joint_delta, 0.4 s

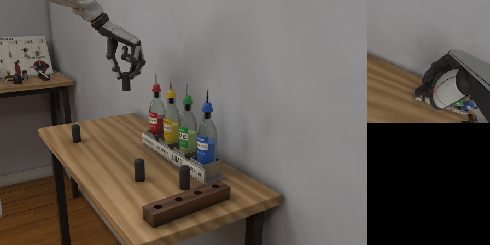R joints -20 11 92 -41 55 30, 679 170 255, 1 0 -100, 98 -21 1, 19, tips 21 46 176, 34 86 178, 8 86 177, -14 61 79, -31 60 72. Torso joints 519. Base. Camera 91 -1099 507, 53 80 -30, 83 -55 -1

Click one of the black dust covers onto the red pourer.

R575519382552574341485t504537486i497482493m499484493r500500500l501499500 B500500500
